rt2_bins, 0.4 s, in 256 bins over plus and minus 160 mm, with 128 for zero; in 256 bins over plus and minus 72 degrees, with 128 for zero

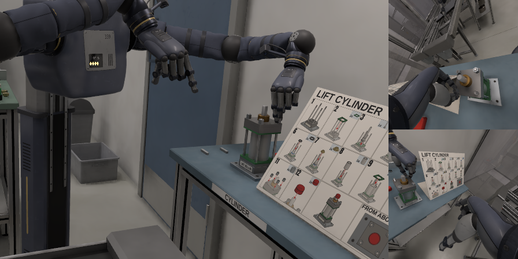R 467 -108 254, 1 26 -97, 100 -5 0, 72, tips 15 -12 123, 15 106 124, 6 44 74, -10 40 66, -21 39 60. L 632 163 168, 6 2 -100, -6 100 1, 0, tips 16 -36 124, 16 -59 126, 7 -44 67, -10 -41 59, -21 -40 54. Base. Camera 1055 -956 427, -51 82 -26, 84 54 9

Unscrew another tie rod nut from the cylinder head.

0 128 128 128 128 128 128 65 128 128 128 128 128 128 128 128 128 128 128 128 128 128 128 128 128 128 126 135 202 254 128 128 128 128 128 128 128 128 126 128 127 127 128 127 126 128 128 128
